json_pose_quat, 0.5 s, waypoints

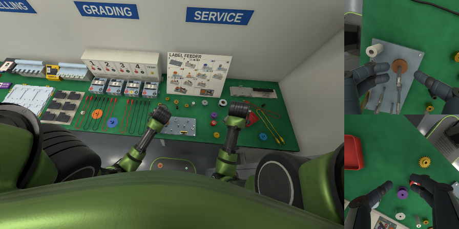R 428 -318 115, -1 -1 -100, -70 71 0, 34, tips 0 -26 146, 12 25 147, -12 25 147. L 413 92 58, 0 -1 -100, 98 18 0, 42, tips 0 31 129, 12 -29 130, -12 -29 130. Base. Camera 92 5 843, 42 4 -91, 10 -100 0
{"right": {"position": [0.428, -0.318, 0.115], "rotation": [0.004, 0.379, -0.925, 0.002], "gripper": 0.034, "thumb": [0.000, -0.026, 0.146], "index": [0.012, 0.025, 0.147], "middle": [-0.012, 0.025, 0.147]}, "left": {"position": [0.413, 0.092, 0.058], "rotation": [0.003, 0.640, 0.769, -0.002], "gripper": 0.042, "thumb": [0.000, 0.031, 0.129], "index": [0.012, -0.029, 0.130], "middle": [-0.012, -0.029, 0.130]}, "base": [0.000, 0.000, 0.000]}

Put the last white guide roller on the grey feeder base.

{"right": {"position": [0.522, -0.181, 0.084], "rotation": [0.003, 0.545, -0.839, 0.001], "thumb": [0.000, -0.027, 0.146]}, "left": {"position": [0.423, 0.222, 0.088], "rotation": [0.002, 0.527, 0.850, -0.002], "gripper": 0.044, "middle": [-0.012, -0.030, 0.130]}}
